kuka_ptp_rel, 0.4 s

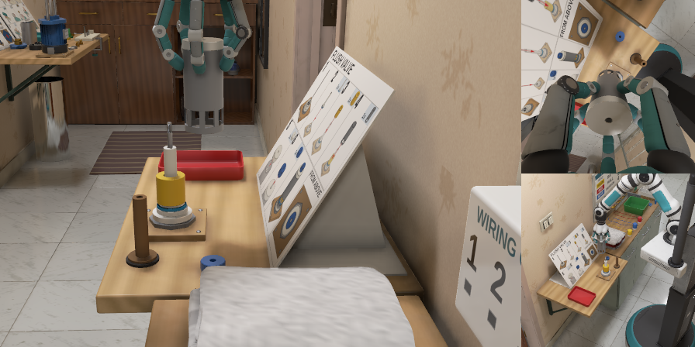R joints -20 31 112 0 37 -148, 524 169 1021, 0 0 -100, -98 21 0, 52, tips 0 -33 146, 32 -10 146, 20 28 146, -20 28 146, -32 -10 146. Torso joints 823. Camera 758 -690 1157, -16 93 -33, 98 17 2

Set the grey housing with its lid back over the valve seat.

PTP_REL {A1 -4.88, A2 -3.55, A3 7.83, A4 0.19, A5 -4.04, A6 3.96}
GRIP(36.9)
